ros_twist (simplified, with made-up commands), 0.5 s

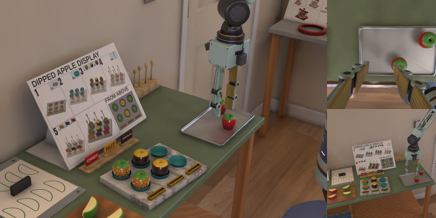R 556 160 114, 1 2 -100, -61 -79 -2, 66. Base. Camera 687 1727 918, 4 -88 -47, -100 -6 3

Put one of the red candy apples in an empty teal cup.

twist: {linear: {x: -0.054, y: -0.079, z: -0.031}, angular: {x: 0.00, y: 0.00, z: 0.00}}
gripper: {position: 0.066}
cmd_vel: {linear: {x: 0.000, y: 0.000}, angular: {z: 0.000}}
